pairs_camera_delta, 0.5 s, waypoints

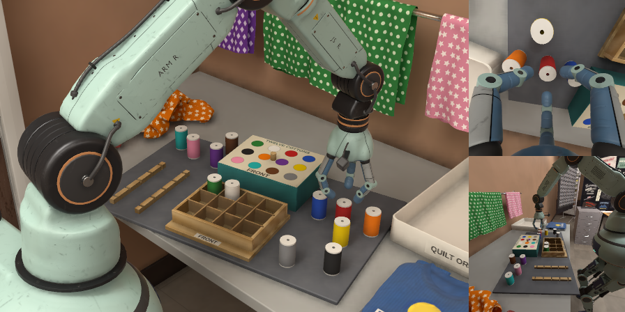R 229 71 1322, 0 86 50, -66 -38 65, 44, tips 0 -30 146, 26 15 146, -26 15 147. Base. Camera 1603, 0 -86 -50

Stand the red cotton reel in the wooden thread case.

position x=-1 y=+21 z=+17 rotation rx=+0.0 ry=+0.1 rz=-0.1 grip=-1 thumb thumb_x=+0 thumb_y=+0 thumb_z=+0 index index_x=+0 index_y=+0 index_z=+0 middle middle_x=+1 middle_y=-1 middle_z=+0
